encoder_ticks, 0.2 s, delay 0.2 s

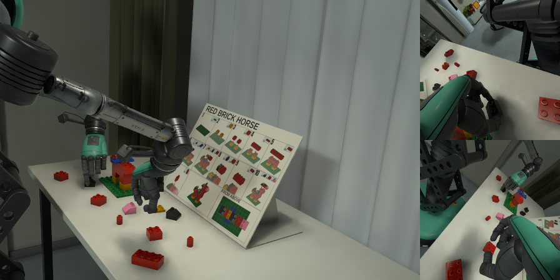R joints 20 77 -45 94 116 -63 -97, 335 -346 104, -1 1 -100, -6 100 1, 11, tips 18 29 106, 17 66 107, 6 44 74, -10 40 66, -22 39 59. L joints 26 40 -57 93 80 -66 -78, 324 94 21, -1 1 -100, 34 94 0, 20, tips 15 -23 124, 16 -71 125, 6 -44 75, -10 -40 66, -21 -39 60. Torso joints 341. Camera -11 -1219 537, 48 83 -27, 87 -49 6
2275,2920,1532,3122,3363,1326,940,11,18,29,106,17,66,107,6,44,74,-10,40,66,-22,39,59,2347,2502,1405,3110,2957,1299,1159,20,15,-23,124,16,-71,125,6,-44,75,-10,-40,66,-21,-39,60,341

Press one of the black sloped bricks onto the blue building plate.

2275,2920,1532,3121,3363,1326,940,11,18,29,107,18,65,107,6,44,75,-10,40,66,-21,39,59,2347,2502,1404,3110,2956,1300,1160,14,15,-26,124,15,-66,125,6,-44,75,-10,-40,67,-21,-39,60,341
